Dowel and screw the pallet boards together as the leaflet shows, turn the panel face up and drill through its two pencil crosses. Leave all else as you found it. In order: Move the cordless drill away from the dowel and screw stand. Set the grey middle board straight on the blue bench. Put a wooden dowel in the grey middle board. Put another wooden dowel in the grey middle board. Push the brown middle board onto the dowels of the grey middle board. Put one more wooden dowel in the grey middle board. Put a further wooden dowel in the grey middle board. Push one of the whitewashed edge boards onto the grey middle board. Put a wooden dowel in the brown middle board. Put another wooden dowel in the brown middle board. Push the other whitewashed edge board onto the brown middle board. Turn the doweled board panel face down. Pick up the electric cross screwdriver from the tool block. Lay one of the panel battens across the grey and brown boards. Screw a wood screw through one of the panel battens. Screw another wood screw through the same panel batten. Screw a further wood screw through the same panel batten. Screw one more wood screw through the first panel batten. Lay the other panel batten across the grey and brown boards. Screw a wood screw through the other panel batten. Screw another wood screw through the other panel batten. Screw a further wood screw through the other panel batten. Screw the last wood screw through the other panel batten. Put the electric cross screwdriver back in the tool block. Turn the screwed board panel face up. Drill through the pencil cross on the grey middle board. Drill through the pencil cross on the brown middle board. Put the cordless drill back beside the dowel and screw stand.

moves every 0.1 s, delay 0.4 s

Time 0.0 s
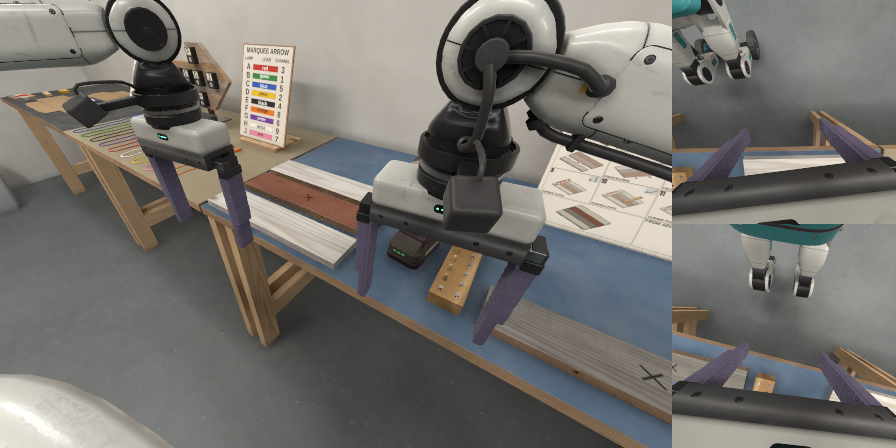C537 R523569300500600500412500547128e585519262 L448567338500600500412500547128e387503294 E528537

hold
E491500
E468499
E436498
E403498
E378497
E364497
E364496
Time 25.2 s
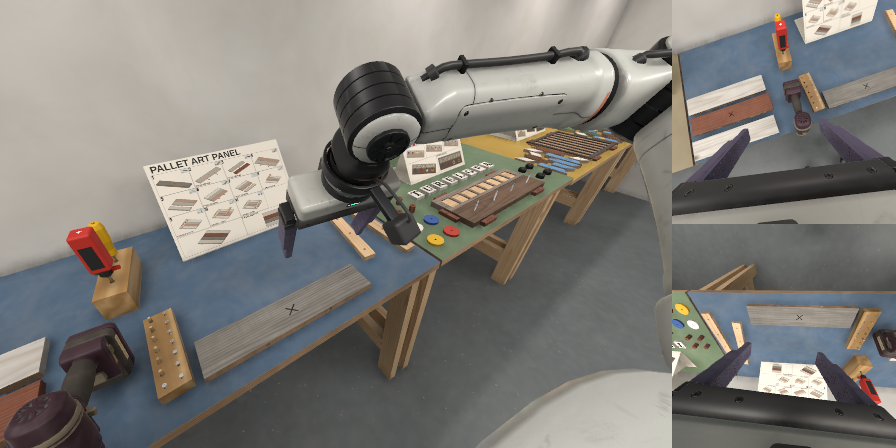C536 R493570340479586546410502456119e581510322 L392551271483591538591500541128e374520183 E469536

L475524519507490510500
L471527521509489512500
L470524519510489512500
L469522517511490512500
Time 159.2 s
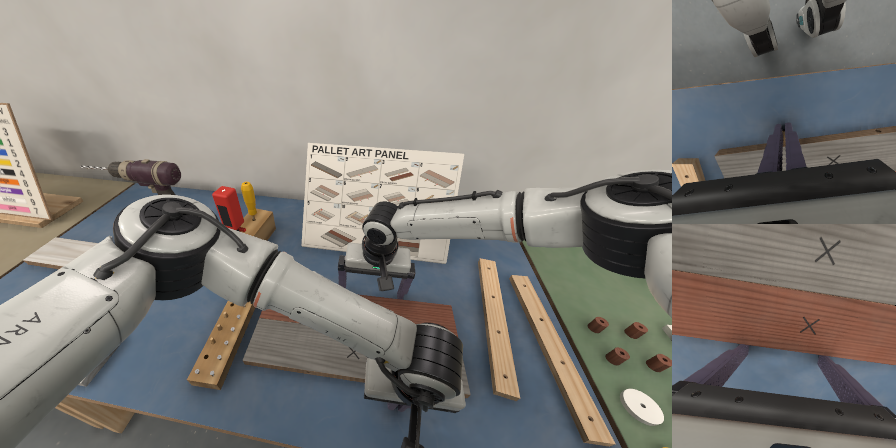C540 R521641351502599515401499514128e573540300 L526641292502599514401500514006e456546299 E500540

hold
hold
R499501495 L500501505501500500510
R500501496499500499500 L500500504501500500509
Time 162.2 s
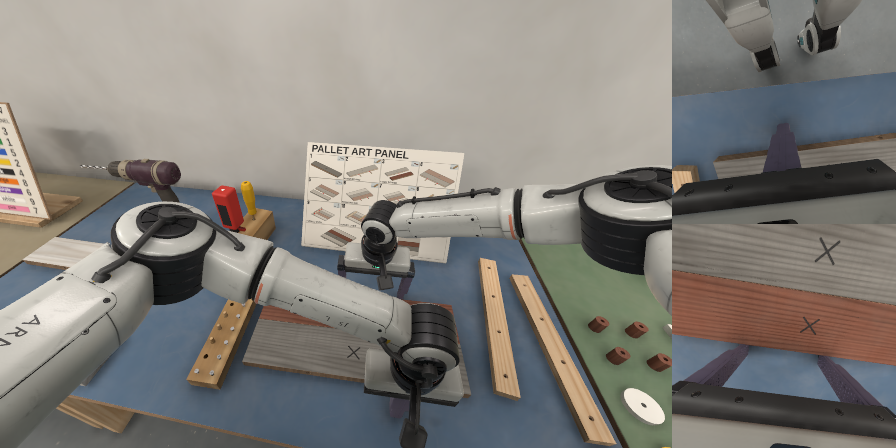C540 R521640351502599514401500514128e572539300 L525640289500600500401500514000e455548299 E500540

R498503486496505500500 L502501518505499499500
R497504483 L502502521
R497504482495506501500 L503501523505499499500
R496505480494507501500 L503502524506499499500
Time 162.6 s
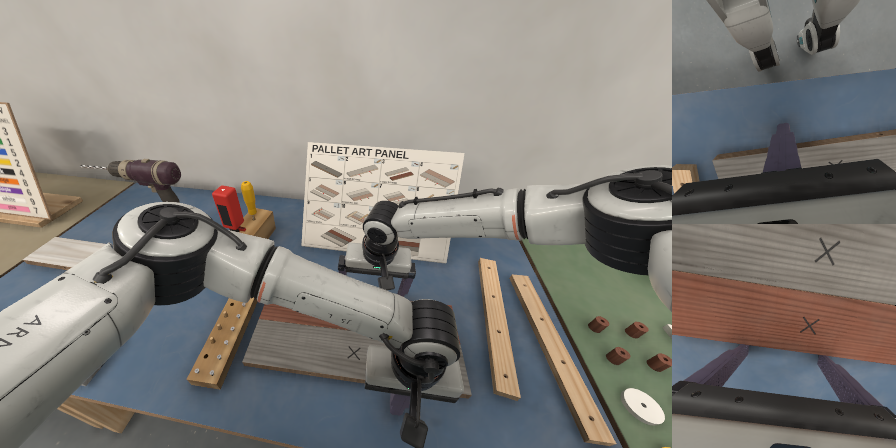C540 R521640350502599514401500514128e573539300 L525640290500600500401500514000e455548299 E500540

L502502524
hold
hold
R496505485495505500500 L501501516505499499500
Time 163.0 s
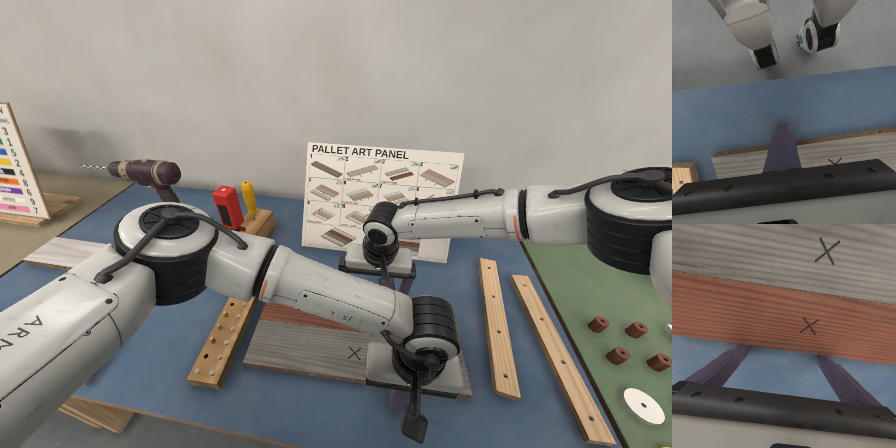C540 R521640350502599515401500514128e573539300 L526641291500600500401500514000e456548299 E500540

R497504491496503500500 L500501508504499499500
R498502497497502500500 L499500501502499499500
R499501502499500500500 L498498494501499499500
R500501505 L498487493
R501500505 L498476498500499499522
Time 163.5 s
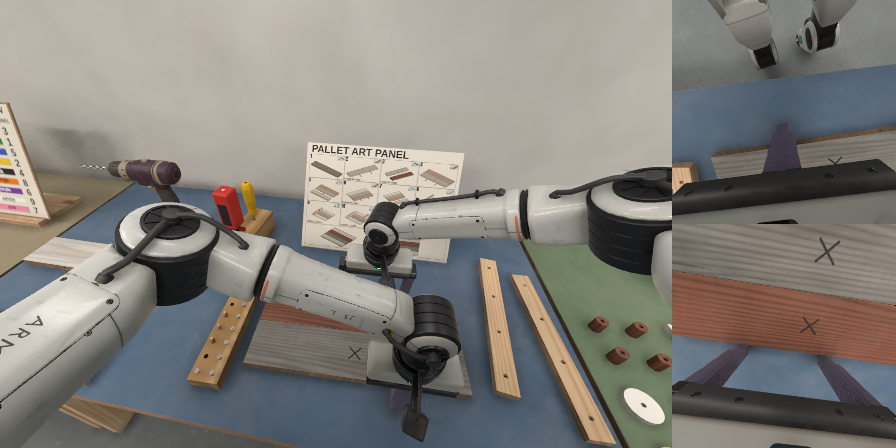C540 R521640350502599515401500514128e573539300 L526641291499600500401499515000e456548299 E500540

L492475503497496498500
L484480506495493496500
L478486509493490493500
L473490512491488491500
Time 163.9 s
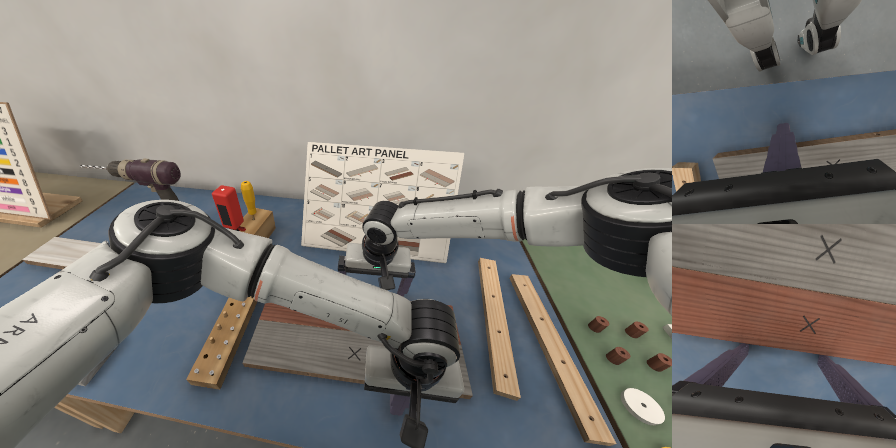C540 R521640351501599514401500513128e573540300 L525638290501600501401500513000e454547299 E500540

L471492512491488491500e444502497
L471492512491487491500e448502493
L472492512490487491500
L472493512490487491500
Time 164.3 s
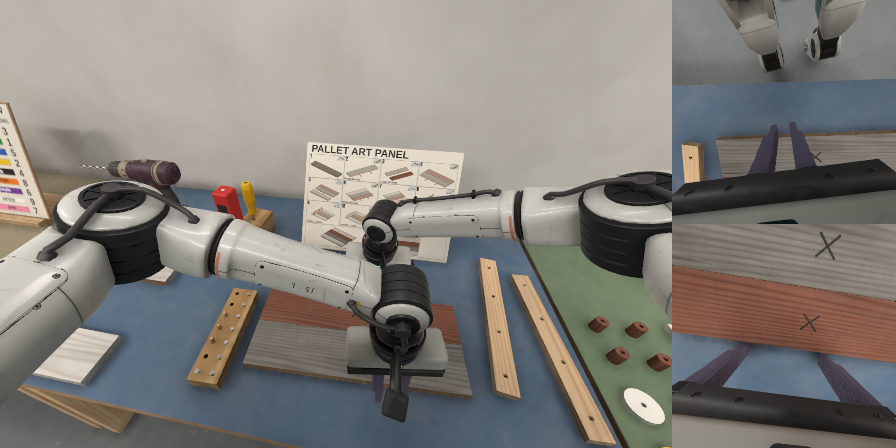C540 R521640351502599514401500513128e572540300 L520629291506600496400506506022e441543301 E500540

R499500501 L472493513491487490500
R498500501 L472494513491487490500
R492500500 L472494512491487491500
R484500501 L473495512491487491500
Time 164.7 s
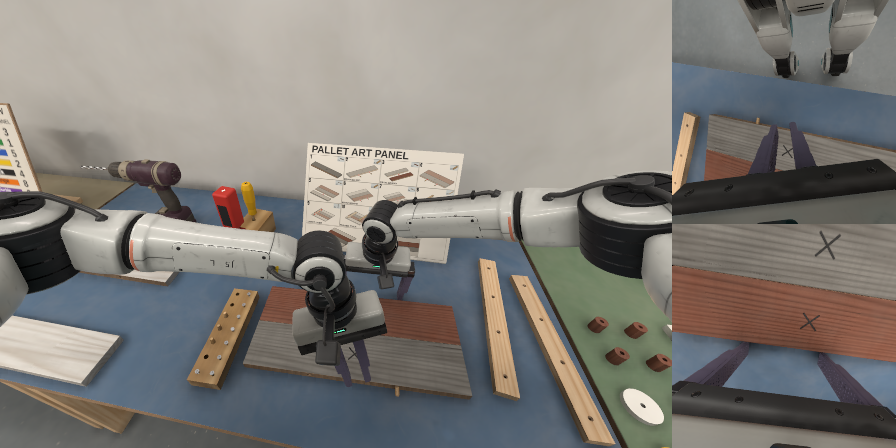C540 R521641352502599514401500514128e572540300 L508626297522596485403519484022e417545299 E500540

R476500502500500499500e475502503 L473496512491487490500
R472500502e472502502 L472496512491488490500
R473500501e475504501 L473497512491488491500
R478501500 L474498512491487491500
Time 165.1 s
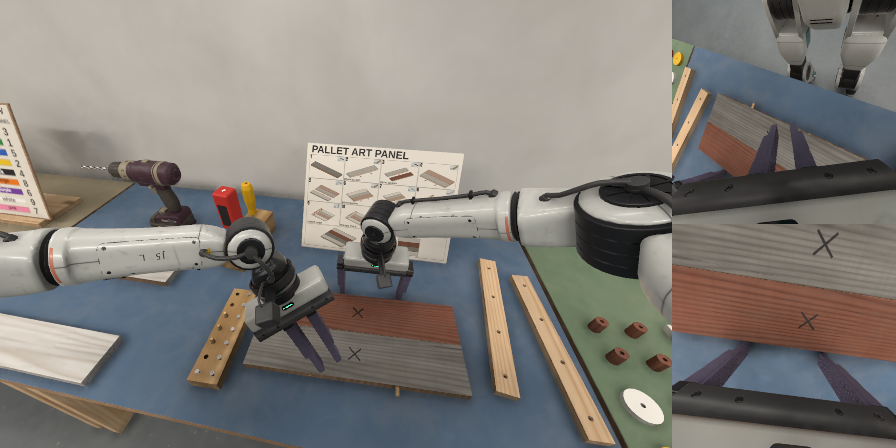C540 R519641352502599514401500514128e571540300 L494622303542588478414530459022e398549289 E500540

R487500500 L474498511491487490500
R496500499500500500500 L474499511492487490500
R500500500 L475500511491488490500
L475500511491488490500
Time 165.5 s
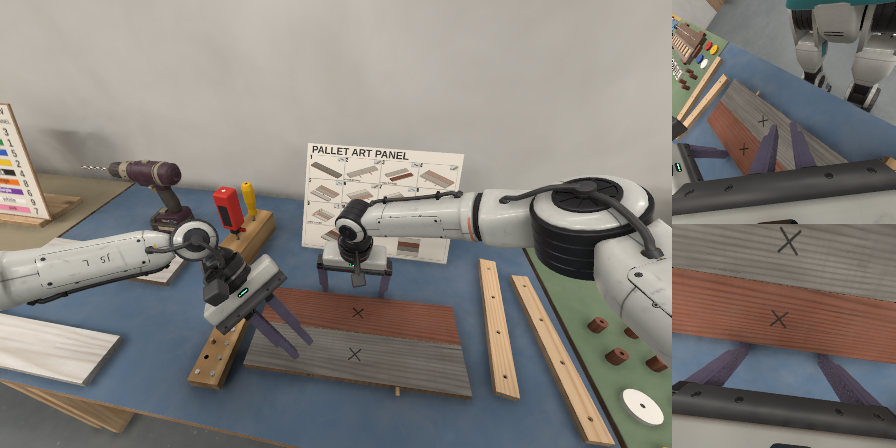C540 R509641353503599514401501514128e560542301 L483621308557579476427535441022e385553279 E500540

L475500511491487490500
L475500511491487490500
L476500511491488490500
L476500512492488490500
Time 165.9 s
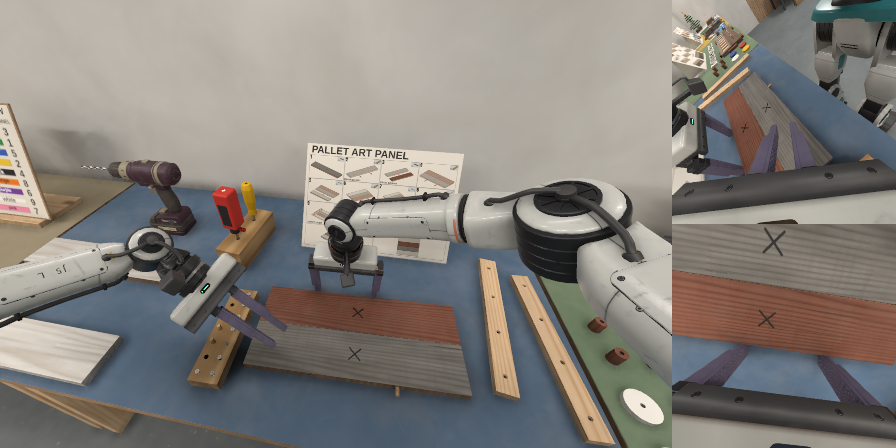C540 R505641353503599514401501514128e557543301 L470620314574564480448535422022e378556269 E500540

L476499512492487490500
L476499511491487490500e497504492
L476498512491488489500e499504494
L475498513491488489500
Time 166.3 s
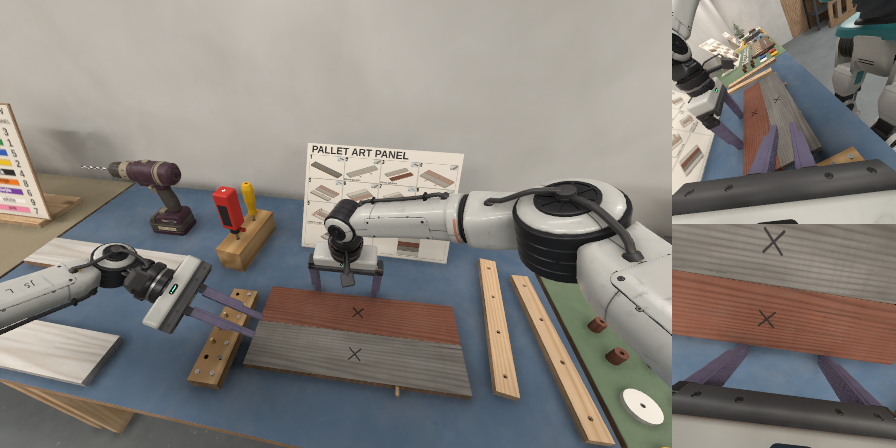C540 R505641353503599514401501514128e557543301 L459620319586549487470529409022e374559263 E500540

L476498512491487490500
L476498512492487490500
L476498512492488490500
L478501511492489491500
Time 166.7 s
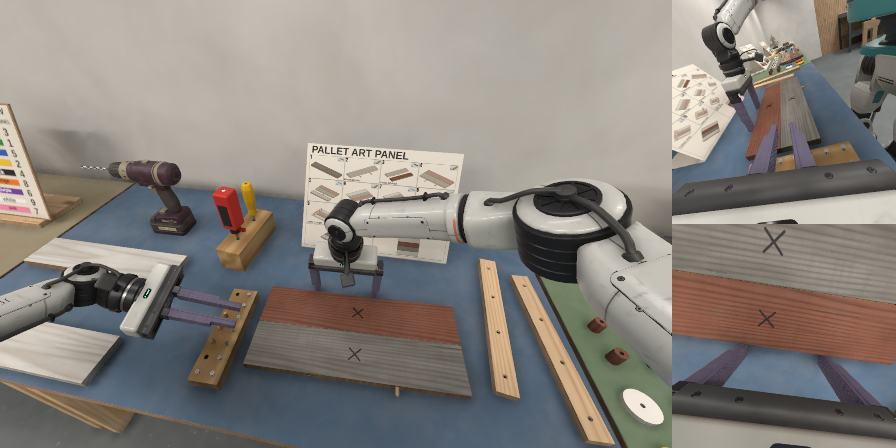C540 R505641353503599514401501514128e557543301 L449620323593536498490521403022e373562259 E500540

L486510507495493494500
L494517504498497497500
L499513502499499499500
L500505500
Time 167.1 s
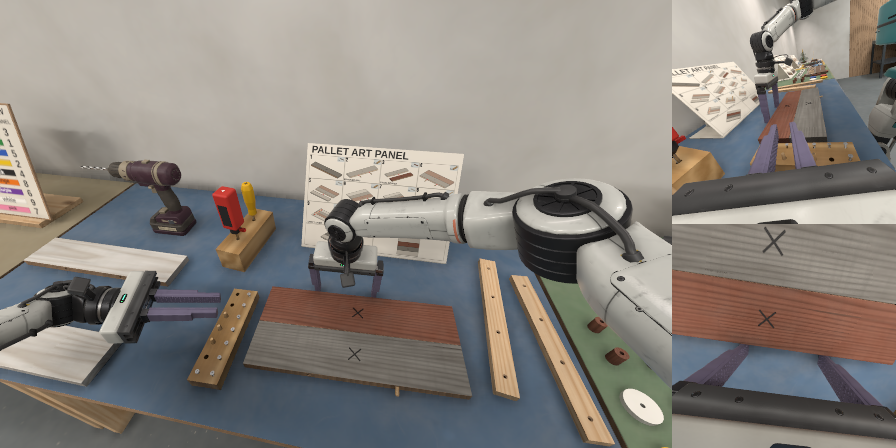C540 R505641353503599514401501514128e557543301 L437618330597519515514506401022e373565256 E500540

hold
hold
hold
L507507501
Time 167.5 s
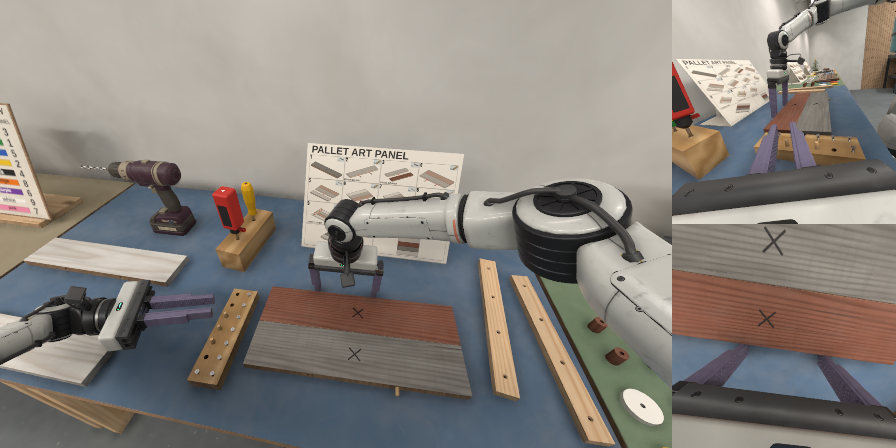C540 R505641352503599514401501514128e557543301 L433623332597514520521500402022e376570257 E500540

L512514502
L512515502
L508512502
L504510501500499500500
L502508500
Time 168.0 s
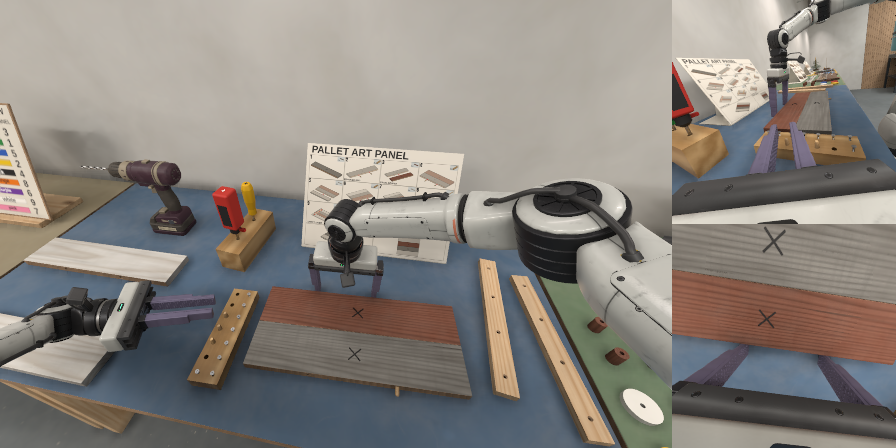C540 R505641353503599514401501514128e557543301 L434625332597514521521500402022e377571258 E500540

hold
hold
L500500500500500500478
hold
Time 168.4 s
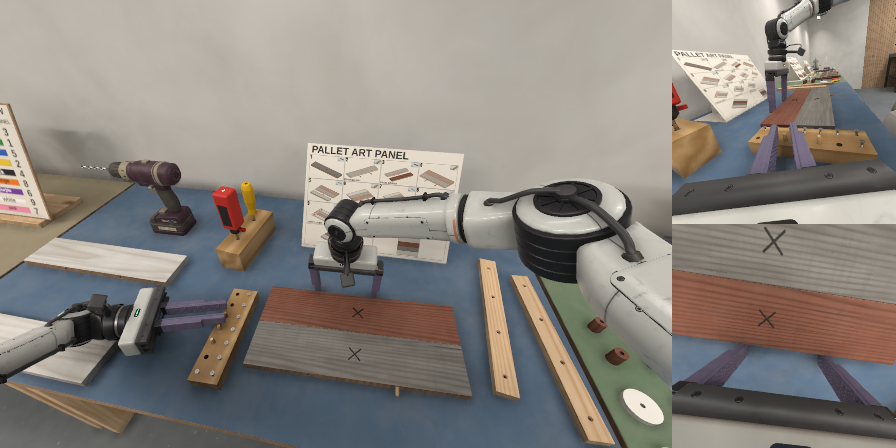C540 R505641353503599514401501514128e557543301 L438630333597514521521500402022e380575260 E500540

hold
hold
hold
hold
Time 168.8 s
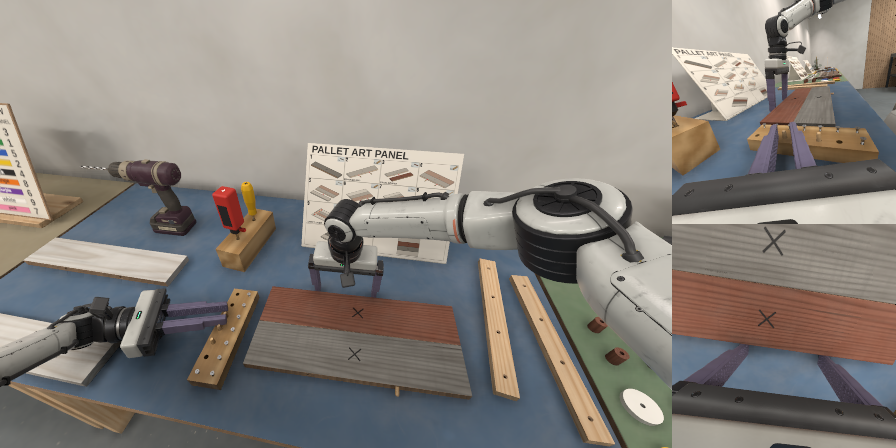C540 R505641353503599514401501514128e557543301 L438631333597514521522500402022e381575260 E500540

L500493500
L500485500
L500476500501501501500
L503472498502502501500
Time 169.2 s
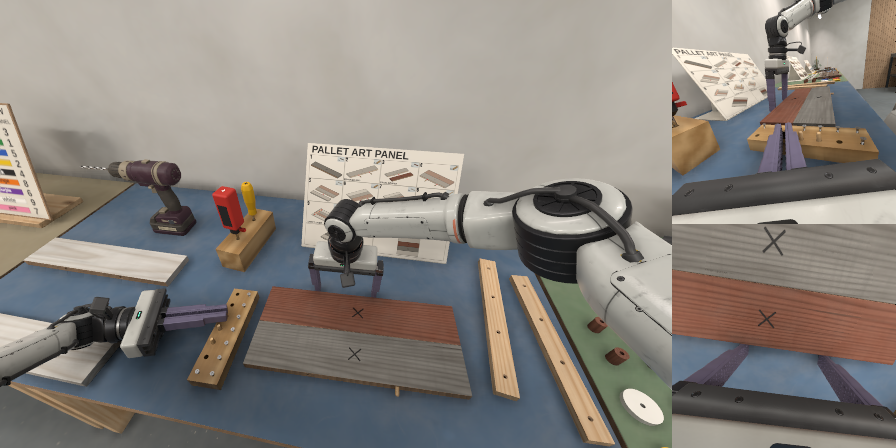C540 R505641353503599514401501514128e557543301 L438631333597514521522500402006e381575260 E500540

L509479493505505504500e488481496
L516489489508509508500
L520495487509512510500
L521496486510512510500
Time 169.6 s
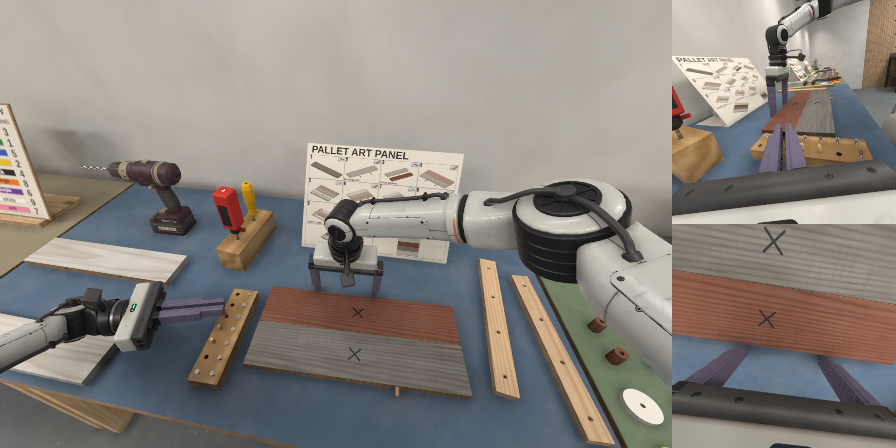C540 R505641353503599514401501514128e557543301 L438625333597515521521500402006e377571258 E500540

L520497486510512510500
L520497486510512511500
L520497487510512511500
L519498487510512510500
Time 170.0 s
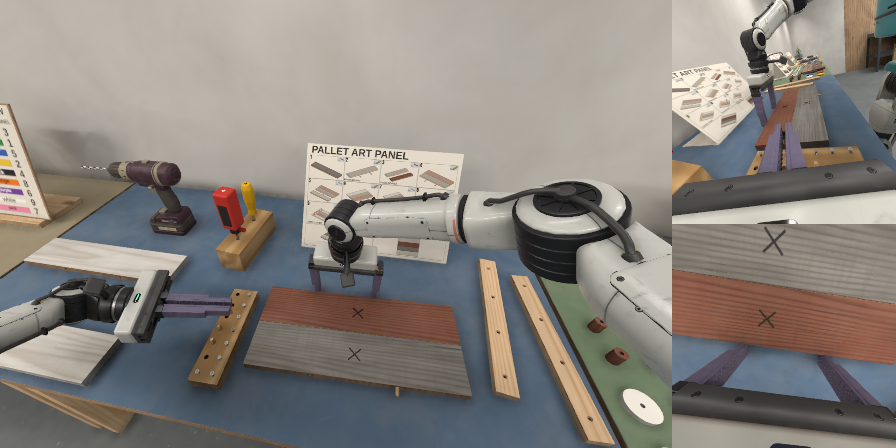C540 R505641353503599514401501514128e557543301 L446619328596525509506514401006e373564257 E500540

L519498487510512510500
L519498487510512510500
L519499487509512511500
L518500487509512511500
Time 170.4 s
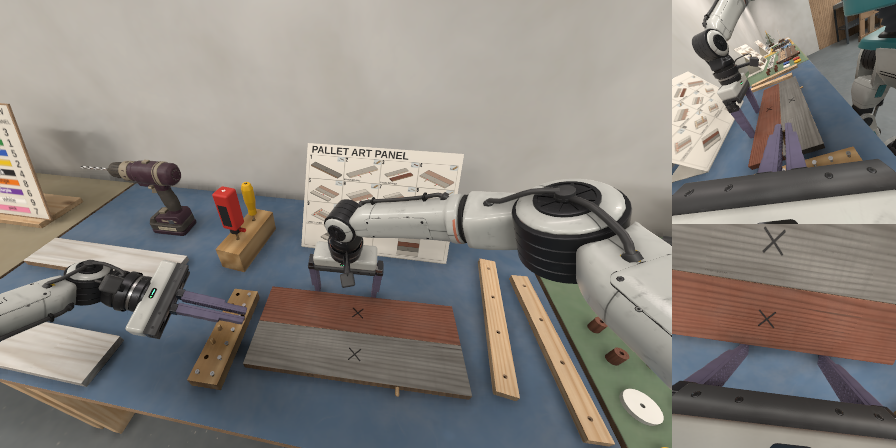C540 R505641353503599514401501514128e557543301 L455618322592540497484529406006e372560258 E500540

L518501488510512510500
L517501488510512510500
L516503488509512510500
L516504489509511510500e508490516
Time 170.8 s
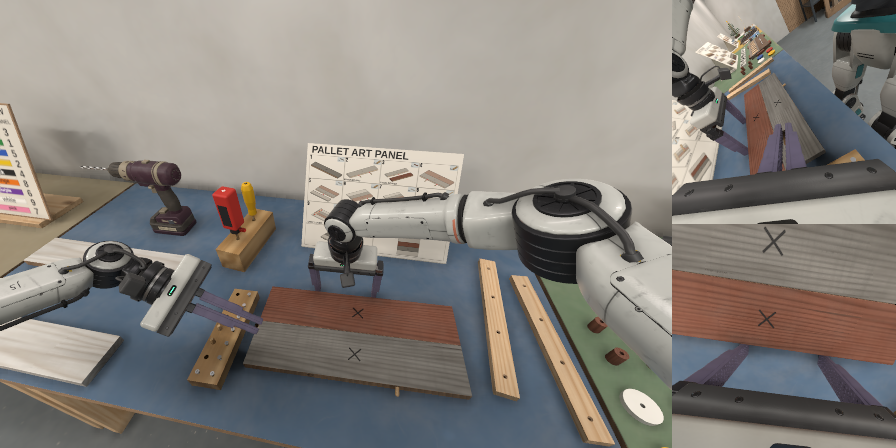C540 R505641353503599514401501514128e557543301 L463617316583555488462538416006e372556261 E500540

L516504489510511511500e509491516
L515504489510512511500e510493516
L513506489509512511500
L512506490509512511500
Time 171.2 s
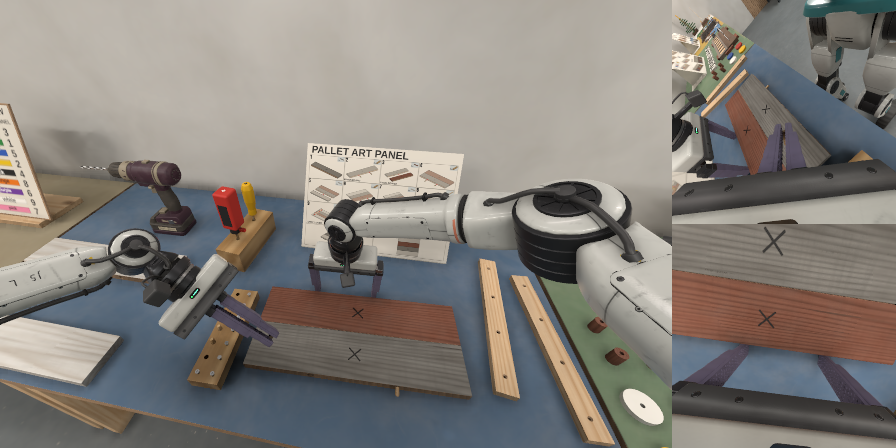C540 R505641353503599514401501514128e557543301 L470618311572568484444542429006e375554266 E500540

L512506490510512510500
L512505490510512510500
L512504490510512511500
L512505491510511511500
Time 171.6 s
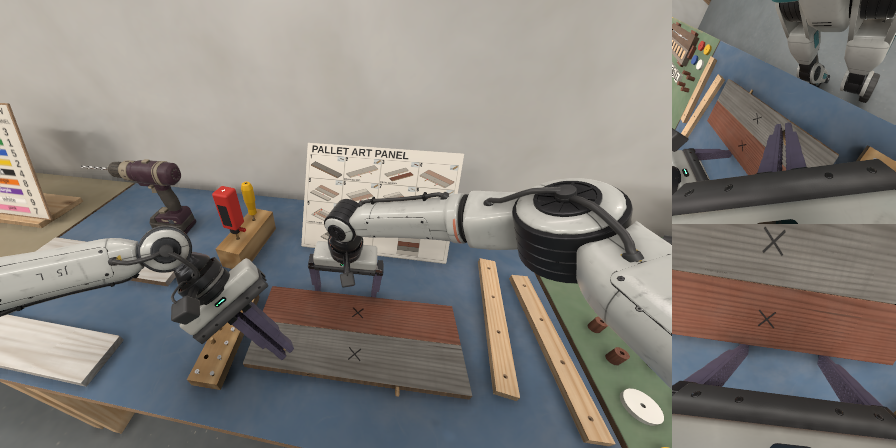C540 R505641352503599514401501514128e557543301 L477620306554582483424540449006e379550273 E500540

L512504491510511511500
L512503491510512510500
L512503492510512510500
L512503492509511511500
